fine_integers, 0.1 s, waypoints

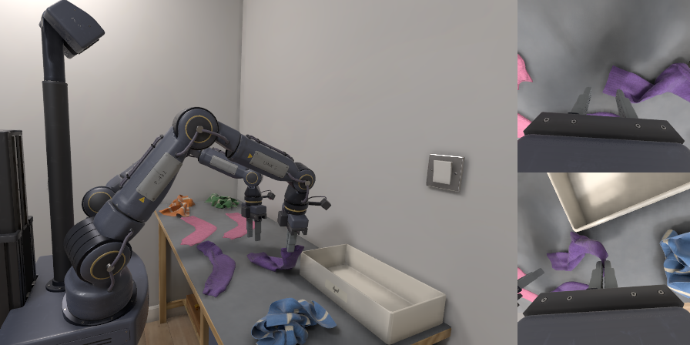R 565 -193 888, 5 19 -98, -25 -95 -20, 3. L 568 64 832, 1 -8 -100, 11 -99 8, 46. Base. Camera 94 -906 1231, 44 89 -14, 90 -44 4
56495,-19304,88792,-29185,3829,-308,332,56771,6403,83187,30541,1621,21,4581,0,0,0

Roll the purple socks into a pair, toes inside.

56497,-19313,88798,-29161,3786,-318,38,56862,5675,82420,30452,1633,108,4581,-13,25,-8
